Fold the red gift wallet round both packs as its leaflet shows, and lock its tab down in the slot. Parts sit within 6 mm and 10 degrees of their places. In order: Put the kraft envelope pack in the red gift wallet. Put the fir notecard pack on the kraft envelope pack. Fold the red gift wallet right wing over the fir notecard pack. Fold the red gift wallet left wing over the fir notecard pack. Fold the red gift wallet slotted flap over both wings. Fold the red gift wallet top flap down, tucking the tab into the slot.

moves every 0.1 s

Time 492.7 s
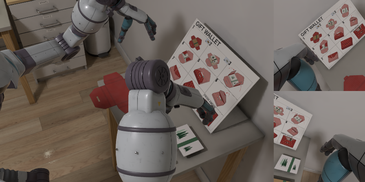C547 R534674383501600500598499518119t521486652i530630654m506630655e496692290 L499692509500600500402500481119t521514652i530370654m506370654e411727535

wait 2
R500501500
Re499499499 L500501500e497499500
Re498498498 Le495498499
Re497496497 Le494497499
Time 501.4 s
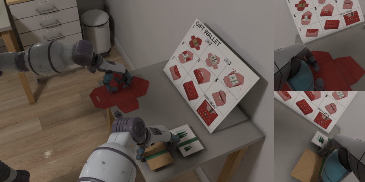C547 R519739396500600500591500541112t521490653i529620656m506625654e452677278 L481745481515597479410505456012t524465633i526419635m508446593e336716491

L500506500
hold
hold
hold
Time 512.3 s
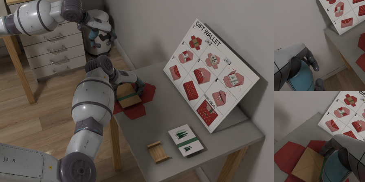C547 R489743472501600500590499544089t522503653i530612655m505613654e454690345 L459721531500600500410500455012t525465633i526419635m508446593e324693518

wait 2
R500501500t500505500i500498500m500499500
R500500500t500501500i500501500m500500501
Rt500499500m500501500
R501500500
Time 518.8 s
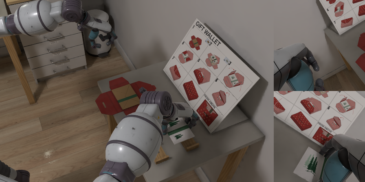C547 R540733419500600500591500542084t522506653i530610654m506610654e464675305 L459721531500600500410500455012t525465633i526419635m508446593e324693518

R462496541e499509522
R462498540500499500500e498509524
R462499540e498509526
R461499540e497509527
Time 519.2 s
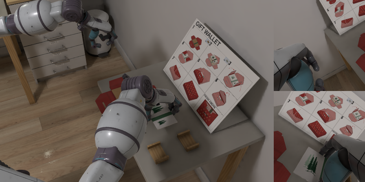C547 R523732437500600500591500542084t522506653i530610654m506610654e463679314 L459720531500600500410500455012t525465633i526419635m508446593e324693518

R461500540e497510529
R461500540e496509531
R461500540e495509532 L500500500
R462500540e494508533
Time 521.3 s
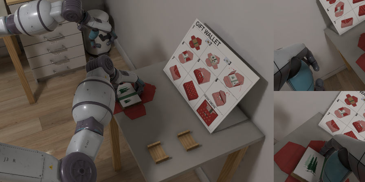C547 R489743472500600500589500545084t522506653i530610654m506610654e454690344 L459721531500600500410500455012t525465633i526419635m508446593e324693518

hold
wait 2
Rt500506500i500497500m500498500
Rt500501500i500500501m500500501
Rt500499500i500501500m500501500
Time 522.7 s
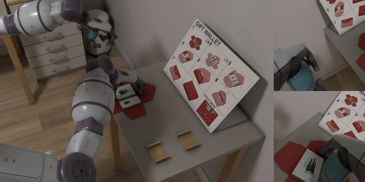C547 R489743472500600500589500545112t521492653i530622655m505627654e454690344 L459721531500600500410500455012t525465633i526419635m508446593e324693518

Rm500504500
Rm500495501
Rm500492501
hold
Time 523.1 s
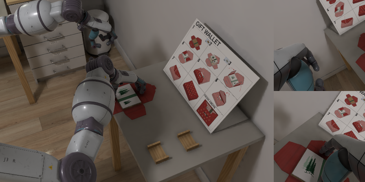C547 R489743472500600500589500545116t521491653i530626655m506628654e454690344 L459721531500600500410500455012t525465633i526419635m508446593e324693518

Rm500497500
R500500500m500498500
R500499500
R500496500
R500491500
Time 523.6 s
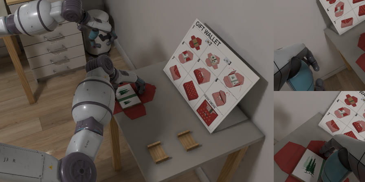C547 R489742472500600500589500545114t521491653i530626655m506625654e454690344 L459721531500600500410500455012t525465633i526419635m508446593e324693518

R501484499e507493499
R501478498m500501500e509490499
R503479492
R507487483500501500500
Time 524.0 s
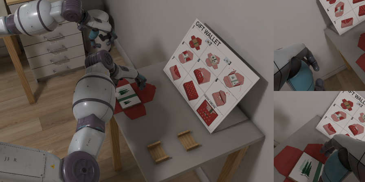C547 R489735471500600500589500545115t521491653i530626655m506625654e457687343 L459721531500600500410500455012t525465633i526419635m508446593e324693518

R508495481
hold
hold
R500500501
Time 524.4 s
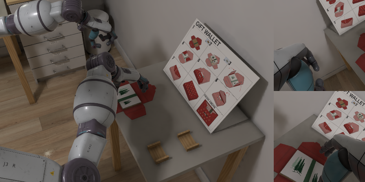C547 R492733466500600501590499544115t521491653i530626655m506626654e457687339 L459721531500600500410500455012t525465633i526419635m508446593e324693518

hold
R500500500
Ri499500500m500492500
Rt500498500i496502499m500470493
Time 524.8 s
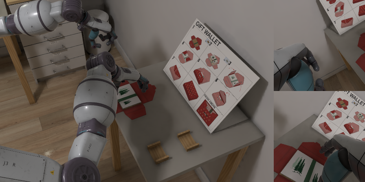C547 R492733466500600500590500544115t521491653i530626655m506625654e457687339 L459721531500600500410500455012t525465633i526419635m508446593e324693518

Rt500497500i493503499m501442470
Rt500496499i493503498m502441446
Rm502464453
hold
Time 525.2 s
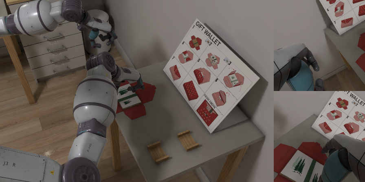C547 R492734466500600500590500544086t521487652i522628653m508557605e457687339 L459721531500600500410500455012t525465633i526419635m508446593e324693518

Rm501497491
Ri500501500m501499494
hold
R501500497499500500500t500508501i500489502 L501502497
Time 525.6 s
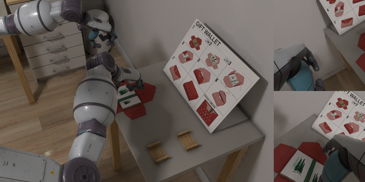C547 R492734466500600500590500544086t521486652i522630652m509554594e457687339 L459721531500600500410500455012t525465633i526419635m508446593e324693518

R504501491t500511501i500485502 L504505492501500500500
R508502484499500500500t500513501i500484501 L507509486
R511503478498500500500t500511500i500488500 L510511481502500501500
R512503475498500499500t500511500i500489500e504496480 L511513478502501501500
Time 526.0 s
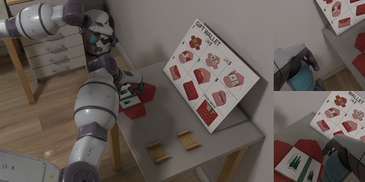C547 R494734462501600499590500544065t522499653i522613654m509554593e458687335 L461723528500600501410500455012t525465633i526419635m508446593e326695516

R512503475498500499500t500511500i500490495e504495478 L511513477502501501500
R512503474t500510498i501490489e503496478 L511514477502500501500
R512503475499500500500t501510491i502491484e502497479 L511514477
R513503475498500499500t502511484i502491486 L511514478502500500500
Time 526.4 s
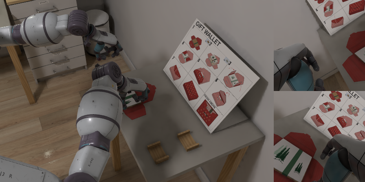C547 R499735450502600496590500544041t522514650i523596643m509554593e459685326 L466729518498600504410500456012t525465633i526419635m508446593e332700512

R513504475t502509483i502491492 L510515478
R512505475498500499500t501507489i501491497 L510516479502500501500
R511508475t500508495 L510518480
R509511480498500500500t500509499i501495500 L508519484502500501500
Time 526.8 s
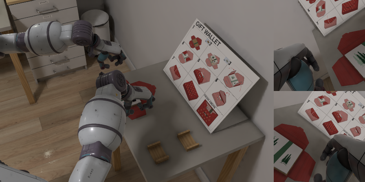C547 R504737440503600494590500544024t524526634i525585635m509554593e459685318 L470736509497600506410500456012t525465633i526419635m508446593e336705508

R506517488498500500500t500508499i500496500e499501492 L505521490
R502519496t500506499i500497500e498503499 L502520496
R500519499499500499500t500501500i500498500e497505501 L500519500501500500500
R500515500t500501500e496505501 L500516500
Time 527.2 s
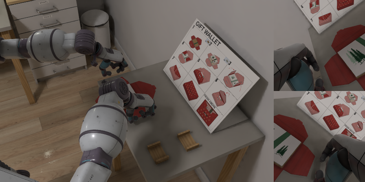C547 R506744437504600492590500544014t524534633i526581635m509554593e458686316 L472744507496600507410500456012t525465633i526419635m508446593e337707504

R500513500e496504501 L500513499
R500511500t501501499i501497499m500500499e497503501 L500510499
R500508500t501500500i500501500m499500500 L500508500
R499506500t500501500i500501500 L499506501
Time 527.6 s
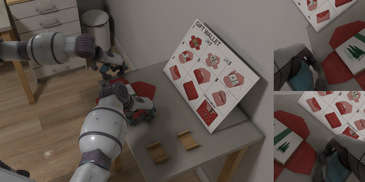C547 R506748437504600492590500544012t524535633i526579634m509554593e457687316 L472748507496600508410500456012t525465633i526419635m508446593e336708503

R499504500
Ri499502502 L499503500i499499501
hold
hold
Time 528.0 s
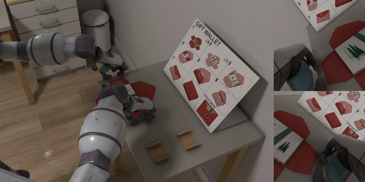C547 R506748437504600492590499544012t524535633i526580634m508554593e457687316 L472748507497600508410501456012t525465633i526419635m508446593e336708503

R499502505i499502503 L501502497
R497501508 L503501494
R497501510501500501500i499503503 L504501492498500500500
R498502507502500501500 L503501494i499499502
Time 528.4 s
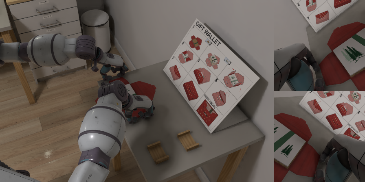C547 R505748440504600494590499544012t524535633i526580635m508554593e457688318 L472748505497600507410500456012t525465633i526420635m508446593e337709502

R499502504 L502500496498500500500i499498502
R499500501 L501499498
R500499501i499503502 L501498499
R500497501t501500500 L501496499t501499500
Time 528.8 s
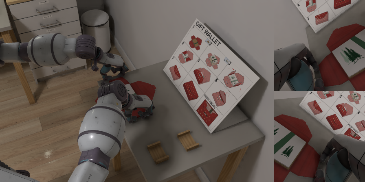C547 R504748440503600494590499544012t524535633i526582636m508554593e456688318 L473748504497600506410500456013t524465633i526418636m508446593e337709502

R500493502500500501500 L502492498499500500500
R500489503502500502500 L502489497498500499500i500500499
R498486506504500502500i500499499 L503487495496500498500
R495487508506499503500 L503487491494500497500i500501499
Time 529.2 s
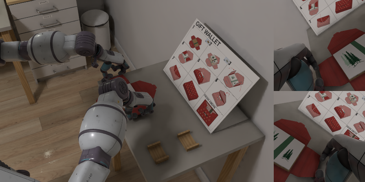C547 R505744441502600497590500543014t524535633i525584637m508554593e457688318 L473744503499600503411500455012t524464633i525417636m508446593e338709502

R493489512507499504500i500498498 L505488488492500496500i500501499
R493491513508499504500i500497499e499501498 L506491487492501496500
R495494508i500497499 L504494493494501498500t499501500i500502499
R499497500 L500496499
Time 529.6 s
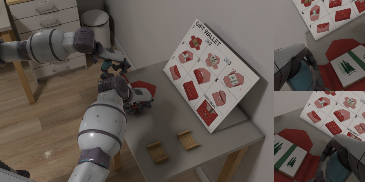C547 R502740445497600506590500544012t524535633i526582636m508554593e457688317 L475739499503600493410500456012t524464633i526418635m508446593e338710501

R504499492502500502500t500501500i500497499m501500499 L498495504499506500500
R507501486504500502500t500500501i500499500m501500500 L498494504498512499500
R507508484508500503500 L501494500497516499500i500501500
R505514487511500503500i500501500 L504497493495518499500
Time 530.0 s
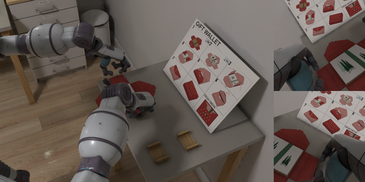C547 R504741441494599513590499544012t524535634i526580635m509554593e455688311 L475737499503600491404500471012t524465633i526419635m508446593e336705506

R503518492512500503500 L511500483495520498500
R502518496513500503500t500500499 L516502476495520497500i500499500
R501515499512500503500 L516503476495517497500
R500512500511500502500e490507488 L513503479495513498500
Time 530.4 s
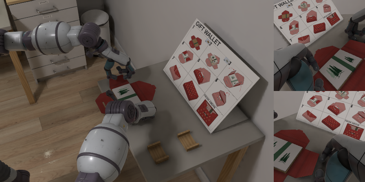C547 R505747440490595529590496544012t524536633i526581635m509554593e449693304 L481738491502599484400502496012t524465633i526419635m508446593e341702511

R500505501507500501500e495503493 L511504481495510498500
L511505481495510498500
R499501500 L512509479494513499500
L514511479493515500500
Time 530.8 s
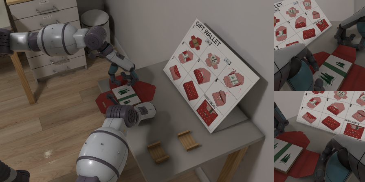C547 R505748440490594533590495544012t524536633i526581635m509554593e448694302 L485739484502598478401504509013t524465633i526418635m508446593e347702511

L511514484495513500500
L506514490498510500500
L502513496
L500512498
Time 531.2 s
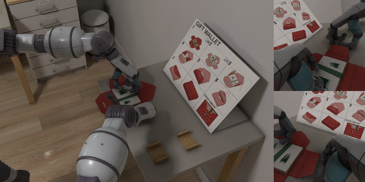C547 R505748440490594533590495544012t524535633i526581635m509554593e448694302 L488745478498597474403504523013t524465633i526418635m508446593e353702510

Rt500500501
hold
L500504500t500500501
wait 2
R500502505t500495500i500504500
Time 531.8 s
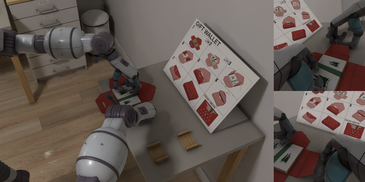C547 R504748440489594533590495544012t524536633i526581635m509554593e448694302 L488746479498597474403504523012t524464632i526418635m508446593e353703510

R499503509t500491500i499506500 Lt500501502
R496503512t500491500
R494502513t500492501
R493502515
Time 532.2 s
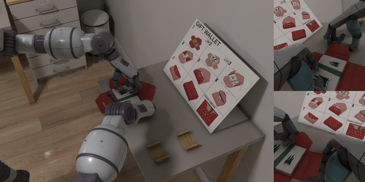C547 R504748443489594533590495544021t524529632i525587635m509554593e448695305 L488746479498597474403504523012t524464633i526418635m508446593e353703510

R494501515t500497501
R494499513
R495495511
R494492511t501500500 Lt500502502
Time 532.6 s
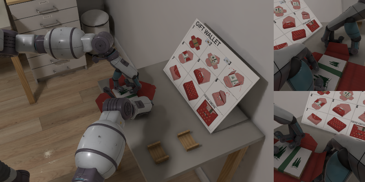C547 R501748448489594532590495544025t524526633i525587635m509554593e448696309 L488746479498597474403504523012t524464633i526418635m508446593e353703510

R491489511i500499499
R486490511t501505499i501495498m500500498 Lt500502502
R480491511500499500500t501508499i502491497m500499496e500501504
R475489509t501510498i501491497
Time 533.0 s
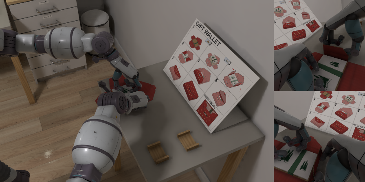C547 R496744452489594533590495544017t524530632i526582633m509554591e447697311 L488746479498597474403504523012t524465633i526418635m508446593e353703510

R473487506500499500500t500499501i499505502m500500502
R474491505499494500500t499495502
R479498505498489499500t499493503
R487506505497486498500t500497501i500504501 Lt499502502
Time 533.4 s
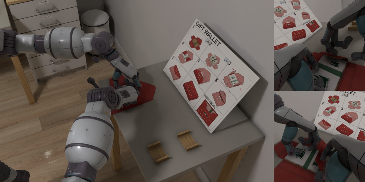C547 R485740454488594531586494551021t524529633i525587635m509554593e447697311 L488746479498597474403504523012t524464633i526418635m508446593e353703510

R493511505496486498500
R497514503496490498500t500501500e510491503
R499514502496496498500i499500500e505496504
R500510500
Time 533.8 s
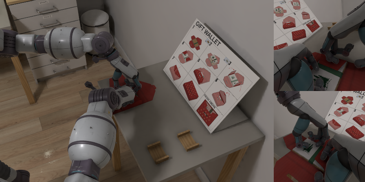C547 R483745455488596524578494562022t524529634i525589635m509554593e451694312 L488746479498597474403504523012t524465633i526418635m508446593e353703510

hold
hold
R502504497 Lt499505502i499498500
R503503494i499499502 Lt499509503i499495500
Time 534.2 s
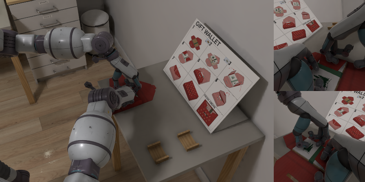C547 R483745455489596524578494562022t524529634i525588634m509554593e451694312 L488746479498597474403504523013t524465633i526417635m508446593e353703510

R504503492 Lt500513502i499492500
R504503491i500499502 L499503500t499518504i498490502
R503506493 L499497500499502499500t499519504
R502507496 L499490500499504499500t498516504
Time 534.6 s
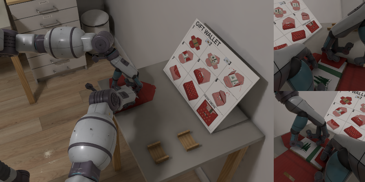C547 R485744453489596524578493562021t524530634i525588635m509554593e451694310 L488745478498597474403504525035t524481636i524407637m508446593e353702510

R501508498 L499482502500510497500
Ri499499502 L499475505500515496500t499500500
L496477512500518495500t501492498
L491484518499519496500t501491498
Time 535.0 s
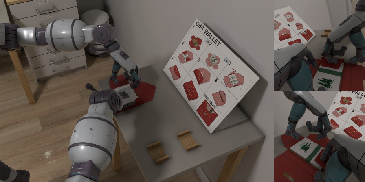C547 R485744453489596524578493562020t524530634i525586634m509554593e451694310 L486736481498597475411509544035t523482636i524406637m508446593e355698515

L488491524499519496500
Ri499501502 L488494526499520496500
L487500526500520496500t500499500
L488503525500519496500
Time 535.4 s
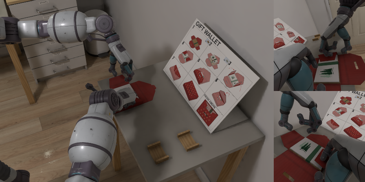C547 R485744453489596524578493562020t524530634i525587634m509554593e451694310 L481735491497597476427515566031t524478636i524406637m508446593e355693520

Ri499501503 L489509523500519496500
L491514519499519496500
L495519511500520497500
Ri499502503 L498521504500519497500
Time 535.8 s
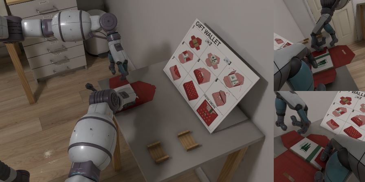C547 R485744453489596524578493562020t524530634i525587635m509554593e451694310 L478740497497597476448519583031t524478636i524406637m508446593e358692520

L501518500500514498500
L501514499500507499500
L501508500501503500500
hold
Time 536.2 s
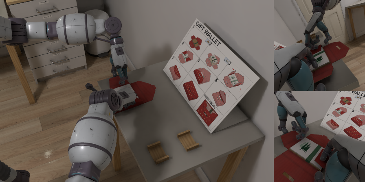C547 R485744453489596524578493562020t524530634i525587635m509554593e451694310 L478745497496597477457520588031t524478636i524406637m508446593e363693519

Ri499503503
Ri499503502
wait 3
L501501500
hold
hold
L504501492
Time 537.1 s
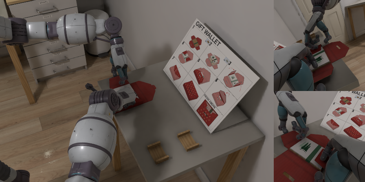C547 R485744453489596524578493562021t524530634i525587635m509554593e451694310 L478745497496597477457519588031t524478636i524406637m508446593e364693519

Ri498503503 L507502484
L509502480499500501500
L509500482499500502500
L509498487499500502500
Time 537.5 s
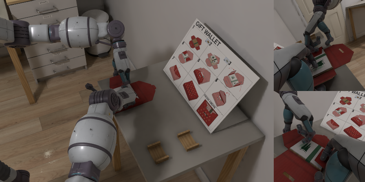C547 R485744453489596524578493562021t524530634i525587635m509554593e451694310 L481745489495597476456519588031t524478636i524406637m508446593e366694516

L510495491499501503500
Ri498504503 L512493494499501504500
L516491493500501505500
L518492492501501505500
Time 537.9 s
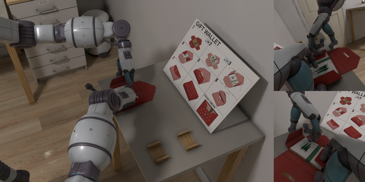C547 R485744453489596524578493562021t524529634i525587635m509554593e451694310 L486742487489596475456518588032t524478636i524406637m508446593e373694515

L520492491501501505500
L518490489501500505500
L515488487502500505500
L513492485503500503500
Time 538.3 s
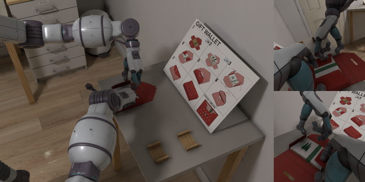C547 R485744453489596524578493562021t524529634i525587635m509554593e451694310 L492738482482596477456513589032t524478636i524406637m508446593e383692513

Ri498504504 L511499483503500502500
L509507485
L507512489
L505516495
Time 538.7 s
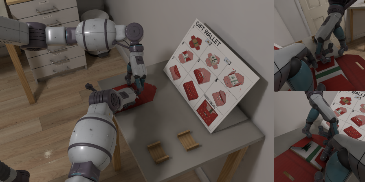C547 R485744453489596524578493562021t524529634i525587635m509554593e451694310 L495740477481596479456510589031t524478636i524406637m508446593e387693510

L503517499
L501512500
hold
Lt499500500
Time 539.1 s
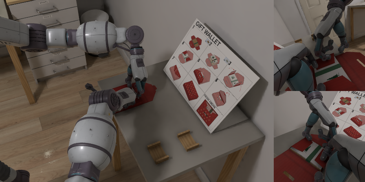C547 R485744453489596524578493562021t524529634i525587636m509554593e451694310 L495743477481596480455510589030t524477635i524406637m508446593e388694508

Ri499503503 L500504500
Lt499500501
Ri499503502 L501504499499501500500
L502504497499502500500t498501501
L503504495499502500500t498501501
L504504494
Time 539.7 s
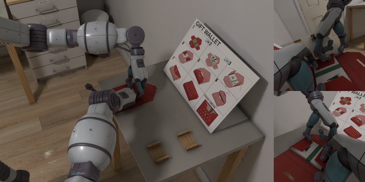C547 R485744453489596524578493562021t524529634i525588635m509554593e450694310 L496743476481596480457510590031t524477635i524406637m508446593e389694508

L503504495
hold
L500503500t499501501
L499503503
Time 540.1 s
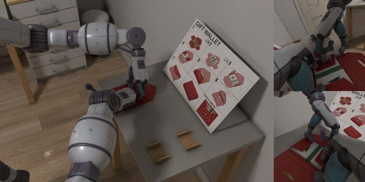C547 R485744453489596524578493562021t524529634i525588635m509554593e451694310 L497744474481596481457510590031t524478635i524406637m508446593e390694507

L498503505500501500500
L498504506502500501500
L499505505505500503500
L500506503508500504500t499503501
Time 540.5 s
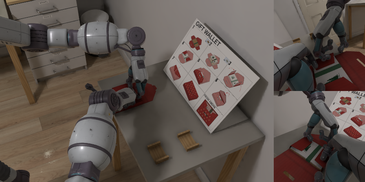C547 R485744453489596524578493562021t524529634i525588635m509554593e451694310 L496744476479597484457505590029t523476635i524406637m508446593e390693508

L500507501508500504500
Lt499504501
hold
hold
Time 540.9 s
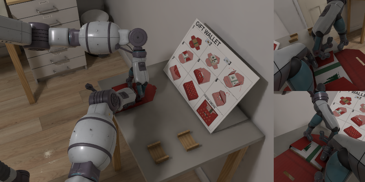C547 R485744453489596524578493562021t524529634i525588635m509554593e451694310 L496745476476597492457497590030t523477635i524406637m508446593e391692508

Ri499502503
Lt500504502
R500507499499499501500t500498500i498504503
R498502497497495497500t500494500i498509503
